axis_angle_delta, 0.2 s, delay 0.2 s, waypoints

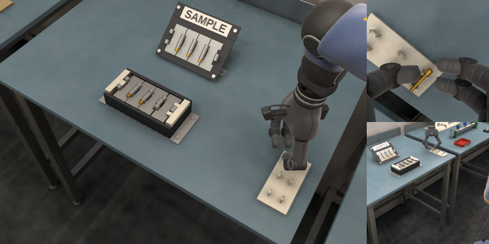R 722 -313 42, -8 3 -100, 93 37 -6, 19, tips 0 -21 158, 15 20 160, -15 20 160. Camera 216 -222 776, 57 17 -81, 30 -95 1

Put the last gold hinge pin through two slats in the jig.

position: 0.2 0.1 -1.6; rotation: 0.09 0.19 -0.98 0.5; gripper: 0.6; thumb: 0.0 0.4 0.0; index: 0.0 -0.8 0.0; middle: 0.0 -0.8 0.0
